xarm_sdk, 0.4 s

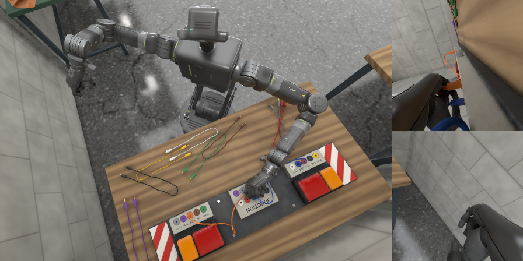R 420 -470 1041, 0 1 -100, 92 -39 0, 15, tips 17 26 106, 17 68 108, 6 43 74, -10 40 67, -22 39 60. L 571 450 890, 85 37 -38, -45 88 -15, 0, tips 13 -37 105, 19 -58 108, 6 -45 63, -10 -42 56, -22 -41 51. Base. Camera 620 211 1781, -27 -15 -95, -39 92 -4
right.set_servo_cartesian([419.6, -470.1, 1041.5, -179.9, -0.4, 67.2])
right.set_gripper_position(132)
right.move_thumb(17.4, 25.9, 106.0)
right.move_index(17.3, 68.3, 107.9)
right.move_middle(6.4, 43.3, 74.3)
right.move_ring(-10.1, 40.0, 66.6)
right.move_little(-21.6, 39.2, 59.6)
left.set_servo_cartesian([570.6, 449.7, 890.1, -158.1, 65.8, -132.5])
left.set_gripper_position(0)
left.move_thumb(12.9, -37.2, 104.7)
left.move_index(18.6, -57.7, 107.7)
left.move_middle(6.2, -44.8, 63.0)
left.move_ring(-9.8, -42.0, 56.2)
left.move_little(-21.7, -41.0, 51.2)
base.move(0.0, 0.0, 0.0)

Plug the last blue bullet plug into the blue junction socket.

right.set_servo_cartesian([420.0, -469.8, 1041.6, -180.0, -0.3, 67.2])
right.set_gripper_position(129)
right.move_thumb(17.4, 25.7, 106.0)
right.move_index(17.3, 68.0, 107.1)
right.move_middle(6.4, 43.2, 73.7)
right.move_ring(-10.1, 40.1, 66.7)
right.move_little(-20.8, 39.1, 58.9)
left.set_servo_cartesian([569.4, 450.9, 874.8, -158.5, 64.0, -132.9])
left.move_thumb(22.0, -61.7, 86.1)
left.move_index(24.7, -31.0, 87.1)
left.move_middle(6.2, -44.7, 62.7)
left.move_ring(-10.7, -42.6, 55.5)
left.move_little(-21.6, -41.7, 50.5)
base.move(-0.1, 0.0, 0.0)
